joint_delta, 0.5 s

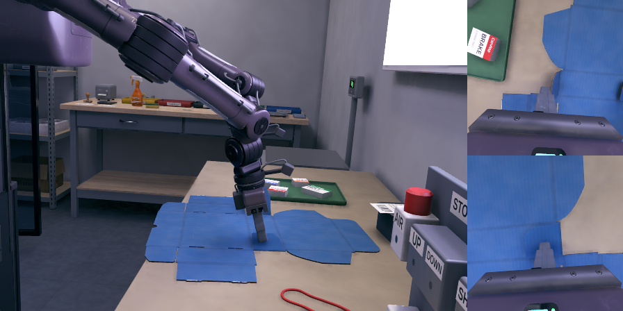R joints 63 16 -98 62 -52 -26 129, 558 -77 22, 26 0 -97, 1 -100 0, 0. L joints 67 31 -93 71 -60 -21 127, 559 172 69, 19 0 -98, 1 -100 0, 0. Torso joints 898. Base. Camera 440 -1073 408, 4 98 -20, 100 -3 6

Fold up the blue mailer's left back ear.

R495495497489508504495501 L480443494498535437532500 B500500500
